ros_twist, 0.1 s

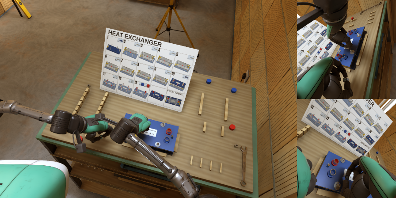R 487 -54 105, 0 0 -100, 100 0 0, 2, tips 17 34 106, 18 57 108, 7 45 63, -10 43 56, -22 42 51. L 401 49 104, 0 0 -100, -87 50 0, 2, tips 18 -33 107, 19 -57 108, 7 -44 66, -10 -42 58, -21 -41 53. Base. Camera 124 -269 907, 54 25 -81, 46 -89 4

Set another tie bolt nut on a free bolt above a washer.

right_twist: {linear: {x: 0.000, y: 0.000, z: 0.000}, angular: {x: 0.00, y: 0.00, z: 0.00}}
right_gripper: {position: 0.000}
right_thumb: {thumb_x: 0.000, thumb_y: 0.000, thumb_z: 0.000}
right_index: {index_x: 0.000, index_y: 0.000, index_z: 0.000}
right_middle: {middle_x: 0.000, middle_y: 0.000, middle_z: 0.000}
right_ring: {ring_x: 0.000, ring_y: 0.000, ring_z: 0.000}
right_little: {little_x: 0.000, little_y: 0.000, little_z: 0.000}
left_twist: {linear: {x: 0.000, y: 0.000, z: 0.000}, angular: {x: 0.00, y: 0.00, z: 0.00}}
left_gripper: {position: 0.000}
left_thumb: {thumb_x: 0.000, thumb_y: 0.000, thumb_z: 0.000}
left_index: {index_x: 0.000, index_y: 0.000, index_z: 0.000}
left_middle: {middle_x: 0.000, middle_y: 0.000, middle_z: 0.000}
left_ring: {ring_x: 0.000, ring_y: 0.000, ring_z: 0.000}
left_little: {little_x: 0.000, little_y: 0.000, little_z: 0.000}
cmd_vel: {linear: {x: 0.096, y: -0.248}, angular: {z: 0.28}}
